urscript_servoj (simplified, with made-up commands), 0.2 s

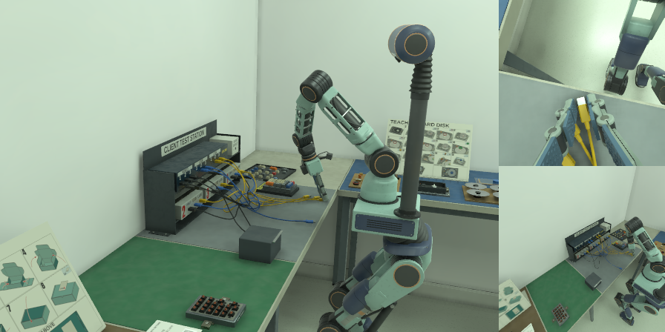R joints -18 40 -56 125 20 43 103, 274 -231 827, -34 -17 -93, -46 89 1, 20. Torso joints 294. Base. Camera -86 1823 1536, 31 -91 -27, -94 -33 2
servoj([-0.3165, 0.7051, -0.9748, 2.1884, 0.3420, 0.7555, 1.8000])
rq_move(219)
set_torso([0.294])
set_base([0.000, 0.000, 0.0000])

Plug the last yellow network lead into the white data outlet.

servoj([-0.3303, 0.7197, -0.9643, 2.1618, 0.3532, 0.7748, 1.8214])
set_base([0.000, 0.000, 0.0001])
